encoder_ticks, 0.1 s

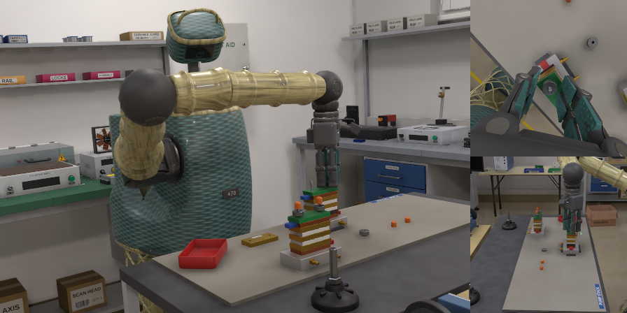R joints 115 27 86 118 -66 -87 -124, 545 54 134, 0 0 -100, 55 -84 0, 37. Torso joints 408. Camera 1482 -972 410, -78 61 -15, 62 78 -6
3361,2355,3028,3385,1295,1061,636,37,408

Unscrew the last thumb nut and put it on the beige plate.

3371,2355,3017,3385,1305,1072,701,37,408
